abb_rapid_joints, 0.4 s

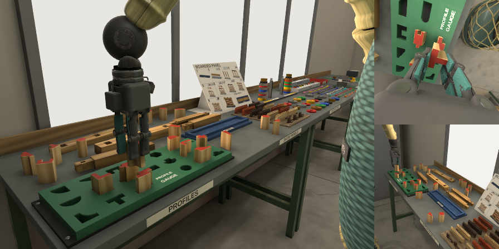R joints 152 -12 26 111 -5 -39 -38, 622 69 135, 0 -2 -100, -94 35 -1, 33. Torso joints 549. Base. Camera 300 518 354, 37 -88 -29, -92 -39 1
MoveAbsJ [151.6,-12.4,25.7,110.7,-4.5,-39.1,-37.8], vmax, fine, tool0;
g_MoveTo 32.8;
Set_torso [548.6];
Set_base [0.0,0.0,0.0];

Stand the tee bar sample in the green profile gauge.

MoveAbsJ [145.2,-12.9,32.8,101.3,-13.5,-43.5,-25.6], vmax, fine, tool0;
g_MoveTo 23.2;
